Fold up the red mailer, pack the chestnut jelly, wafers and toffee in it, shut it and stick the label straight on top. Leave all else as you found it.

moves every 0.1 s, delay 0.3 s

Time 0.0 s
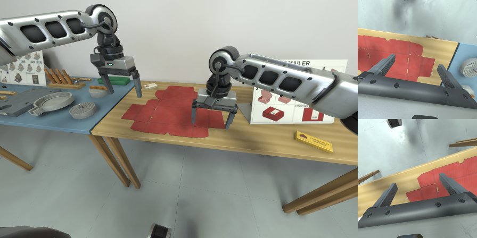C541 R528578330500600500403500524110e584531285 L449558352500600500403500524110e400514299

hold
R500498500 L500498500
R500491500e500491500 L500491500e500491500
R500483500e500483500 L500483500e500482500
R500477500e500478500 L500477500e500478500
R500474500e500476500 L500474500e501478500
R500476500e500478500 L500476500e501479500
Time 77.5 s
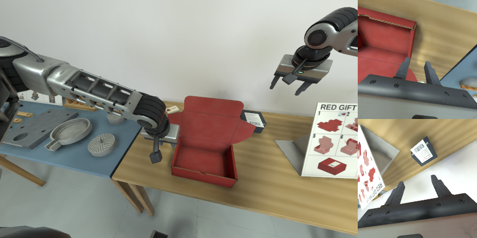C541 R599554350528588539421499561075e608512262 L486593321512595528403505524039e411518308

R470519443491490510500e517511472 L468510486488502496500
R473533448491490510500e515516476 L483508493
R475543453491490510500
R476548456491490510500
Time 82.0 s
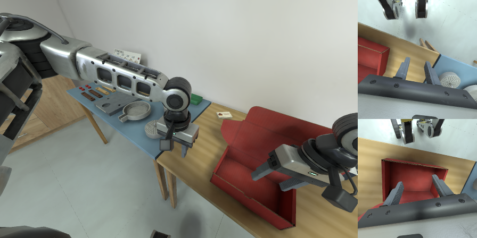C541 R562592284476597505406476524075e626529231 L498589308500600500413500549039e429513313

B500500583
B500500584
B500500584
B500500583
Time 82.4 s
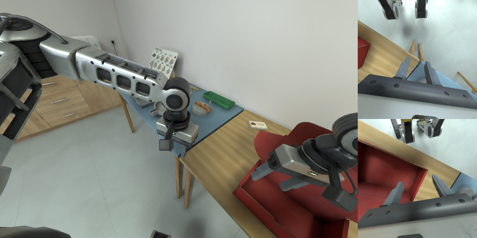C541 R562592284477597505406476524075e626529231 L498589308500600500413500549039e429513313

B500500581
B500500580
B500500578
B500500575
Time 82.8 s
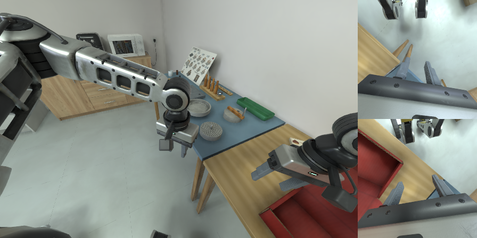C541 R562592284477597505406476524075e626529231 L498589308500600500413500549039e429513313

B500500571
B500500568
B500500564
B500500559
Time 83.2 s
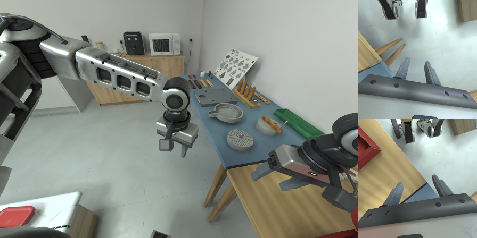C541 R562592284477597505406476524075e626529231 L498589308500600500413500549039e429513313

B500500554
L501500500 B500500548
B500500543
B500500537
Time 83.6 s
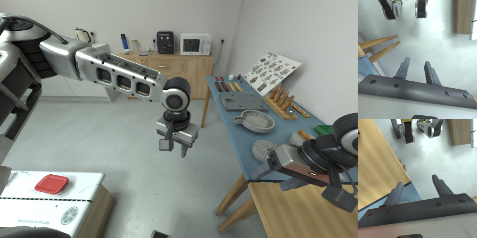C541 R562592284477597505406476524075e626529231 L498589308500600500413500549039e429513313

B500500531
B500500524
B500500518
R501500499 L501500500 B500500512
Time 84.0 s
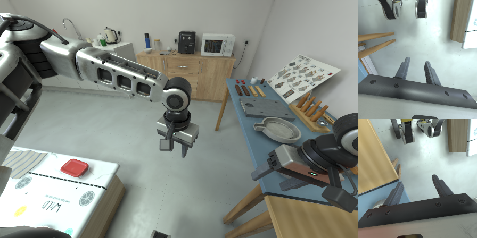C541 R562592284477597505406476524075e626529231 L498589308500600500413500549039e430513313

hold
B497500501
B492500500
B485500500
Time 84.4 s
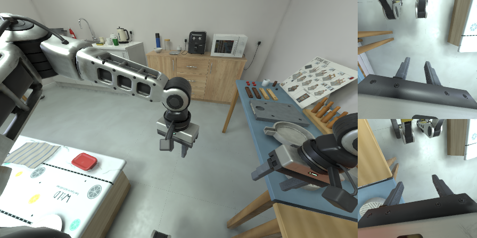C541 R563592284477597506406476524075e626529231 L498589308500600500413500549039e430513313

B479500500
B472500500
B467500500
B461500500
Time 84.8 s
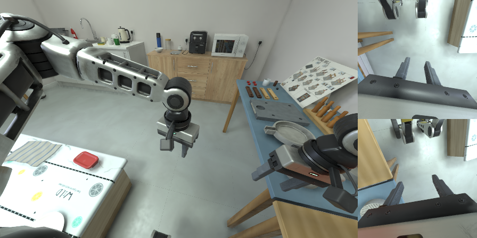C541 R563592284476597505406476524075e626529229 L499589308500600500413500549039e429513312

B456500500
B451500500
B446500500
B442500500
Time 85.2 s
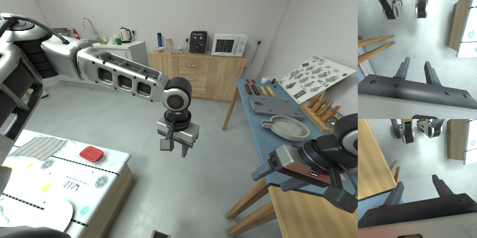C541 R563592284476597505406476524075e626529228 L498589308500600500413500549039e429513311

B439500500
B436500500
B433500500
B430500500
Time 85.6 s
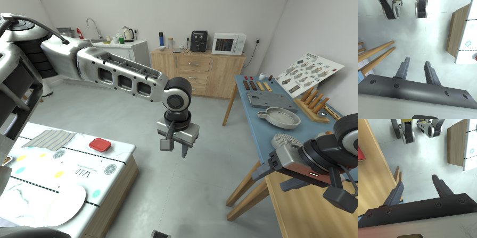C541 R563592284476597506406476524075e626529230 L499589308500600500413500549039e430513313

B429500500
B428500500
B428500500
B428500500
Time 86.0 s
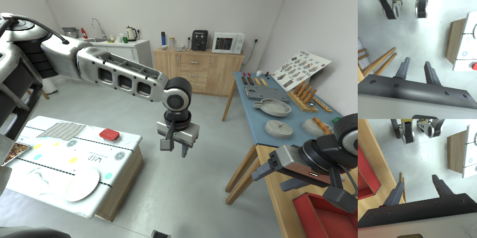C541 R563592284477597506406476524075e626529230 L499589308500600500413500549039e430513313

B428500500
B429500500
B432500500
B434500500
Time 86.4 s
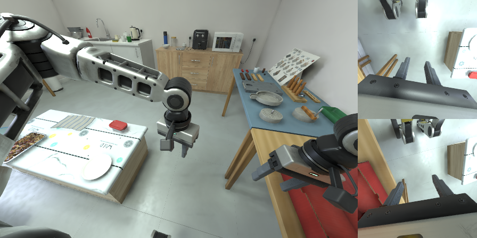C541 R563592284477597506406476524075e625529227 L499589308500600500413500549039e429513310

B437500500
B440500501
B444500501
B449500500
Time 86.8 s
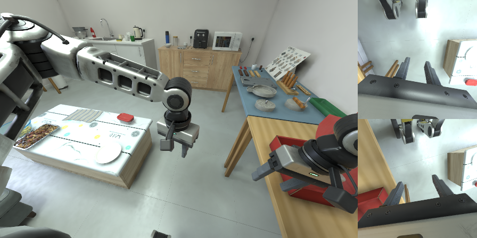C541 R563592284477597506406476524075e625529227 L499589308500600500413500549039e429513310

B453500499
B458500500
B464500500
B470500500
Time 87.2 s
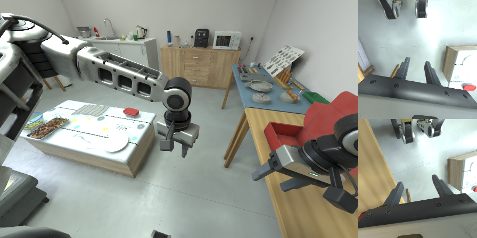C541 R563592284477597506406476524075e626529231 L499589308500600500413500549039e430513314

B475500500
B481500500
B488500500
B495500500
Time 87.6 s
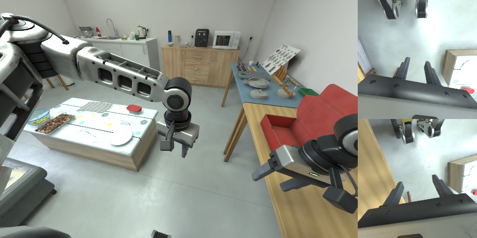C541 R563592284477597506406476524075e626529231 L499589308500600500413500549039e430513314

B499500496
B500500485
B500500471
B500500457
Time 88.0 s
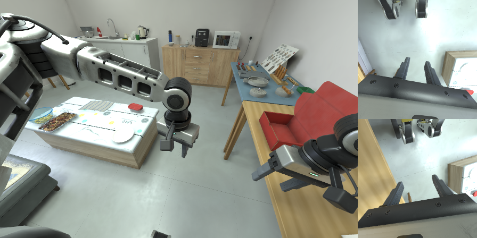C541 R563592284477597506406476524075e626529231 L499589308500600500413500549039e430513314

L501500500 B500500446
B499500438
R501500499 L501500500500501500500 B499500432
B500500427
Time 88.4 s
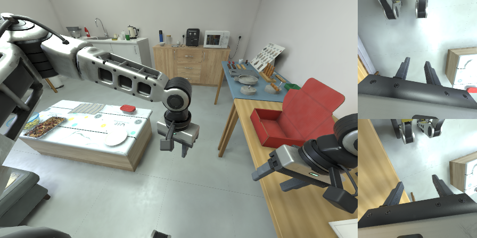C541 R563592284477597506406476524075e626529230 L499589308500600500413500549039e430513313

B500500426
B500500428
L500500499 B500500433
B500500440
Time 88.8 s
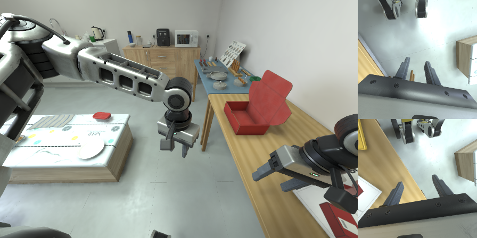C541 R563592284477597506406476524075e626529230 L499589308500600500413500550039e430513314

B500500449
L499500500 B500500460
B500500473
R499500501 B500500487
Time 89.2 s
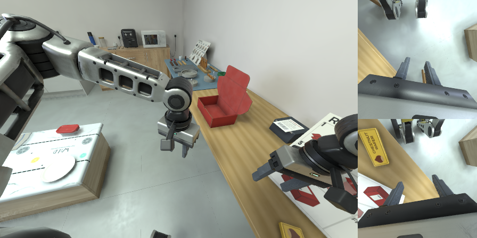C541 R563592284476597506406476524075e626529230 L499589308500600500413500550039e430513314

L499500500500499500500
R499500501
hold
hold
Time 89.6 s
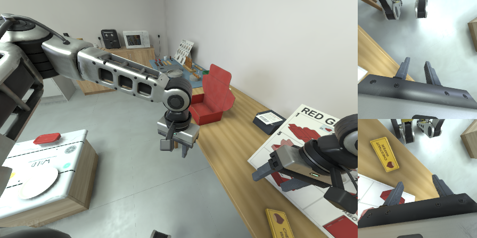C541 R563592284476597506406476524075e626529230 L499589308500600500413500550039e430513314

R514501492500503498500
R529502483499506495500
R541502475499509493500
R549503470498511492500
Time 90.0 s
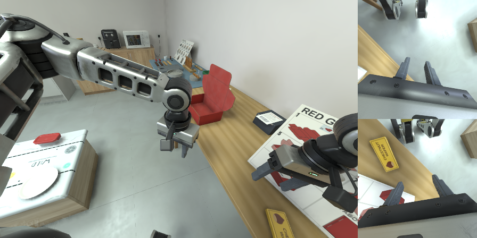C541 R563592284477597506406476524075e626529231 L499589308500600500413500549039e430513314

R553503468498512491500
R553504467498512491500
R551504464498512492500
R548503461498513493500e480514443
